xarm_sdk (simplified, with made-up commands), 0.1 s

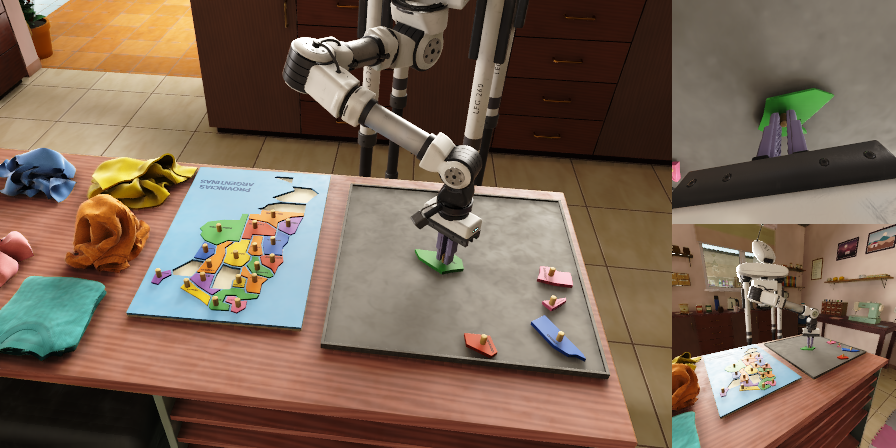R 636 224 813, 0 0 -100, -37 -93 0, 9. Base. Camera 1534 376 1631, -70 -32 -64, -41 91 1
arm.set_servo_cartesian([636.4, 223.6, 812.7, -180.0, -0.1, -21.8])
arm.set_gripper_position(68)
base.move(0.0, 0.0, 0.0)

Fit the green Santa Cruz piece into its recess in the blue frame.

arm.set_servo_cartesian([635.9, 221.7, 818.3, -180.0, -0.1, -21.5])
arm.set_gripper_position(2)
base.move(0.1, -0.2, 0.0)
